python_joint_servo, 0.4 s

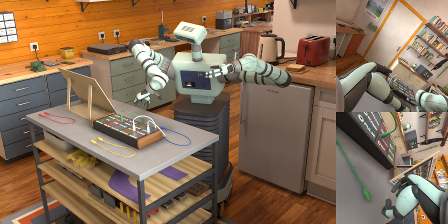R joints 141 44 -124 98 152 -124 160, 498 -201 78, -41 -23 -88, 45 -89 3, 12, tips 15 23 90, 14 57 92, 5 37 62. L joints 53 88 -4 115 130 -46 88, 515 189 301, -3 -98 -17, -99 0 13, 81, tips 13 10 103, 18 -89 104, 3 -89 105. Torso joints 109. Base. Camera 2206 635 748, -87 -35 -35, -36 93 -4
right.servo_j([2.461, 0.774, -2.162, 1.710, 2.645, -2.166, 2.789])
right.gripper.move(0.012)
right.move_thumb(0.015, 0.023, 0.090)
right.move_index(0.014, 0.057, 0.092)
right.move_middle(0.005, 0.037, 0.062)
left.servo_j([0.926, 1.532, -0.071, 2.006, 2.270, -0.800, 1.536])
left.gripper.move(0.081)
left.move_thumb(0.013, 0.010, 0.103)
left.move_index(0.018, -0.089, 0.104)
left.move_middle(0.003, -0.089, 0.105)
torso.move(0.109)
base.move(0.000, 0.000, 0.000)

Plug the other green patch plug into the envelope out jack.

right.servo_j([2.373, 0.698, -2.192, 1.644, 2.668, -2.153, 2.767])
right.gripper.move(0.011)
right.move_thumb(0.015, 0.022, 0.090)
right.move_middle(0.005, 0.036, 0.062)
left.servo_j([0.923, 1.533, -0.068, 2.007, 2.271, -0.799, 1.535])
